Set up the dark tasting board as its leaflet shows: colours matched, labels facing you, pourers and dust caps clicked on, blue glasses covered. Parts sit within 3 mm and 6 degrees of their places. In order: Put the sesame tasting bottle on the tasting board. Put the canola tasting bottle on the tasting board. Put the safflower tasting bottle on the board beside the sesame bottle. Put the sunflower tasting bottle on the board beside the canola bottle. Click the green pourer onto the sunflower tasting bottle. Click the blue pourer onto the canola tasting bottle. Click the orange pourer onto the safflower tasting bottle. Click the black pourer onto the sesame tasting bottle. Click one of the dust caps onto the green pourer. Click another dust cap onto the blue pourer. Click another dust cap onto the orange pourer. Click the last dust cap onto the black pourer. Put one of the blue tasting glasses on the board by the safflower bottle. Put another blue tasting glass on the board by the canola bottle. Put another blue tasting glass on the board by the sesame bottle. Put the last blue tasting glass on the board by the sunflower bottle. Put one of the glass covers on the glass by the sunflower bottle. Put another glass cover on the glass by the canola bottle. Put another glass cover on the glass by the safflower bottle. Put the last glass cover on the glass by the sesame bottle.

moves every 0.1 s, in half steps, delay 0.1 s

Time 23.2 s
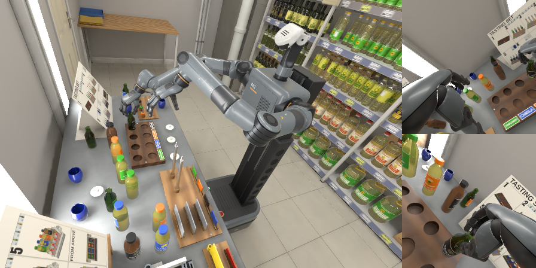C540 R428672476499600499419499442023t516527623i525567624m506567624r486543556e516612549 L478622424500600500593500537096t517513622i529394623m506393625r482393621e563589369

R500468500
R503454500
R503440500501500499500
R500434500t500498500i500501500m500501500r500498504
R499444499t501497500r500497506
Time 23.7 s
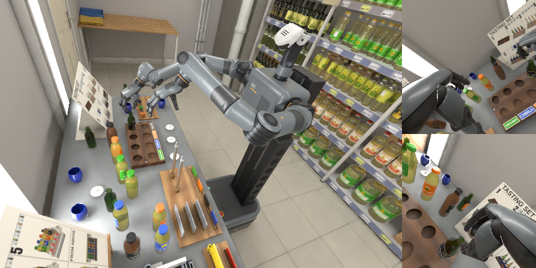C540 R428661476499600500419499442023t516528623i525567624m506567624r486543556e516609550 L478622424500600500593500537096t517513622i529394623m506393625r482393621e563589369

R500460500r500498507
R500480500i500501500m500501500r500499506
Rr500500504
Rr500500503
hold
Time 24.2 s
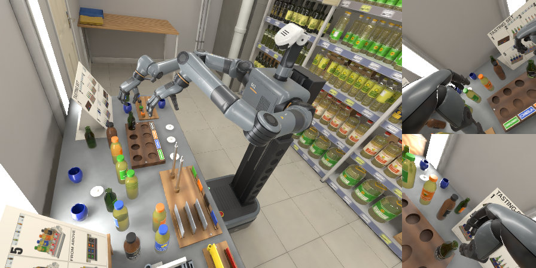C540 R428654476499600500419500442027t517525623i526569624m506569624r487540566e516606550 L478622424500600500593500537096t517513622i529394623m506393625r482393621e563589369

B501500501
B508500509
B522500523
B536501539
R490508487 L490508487 B545502549
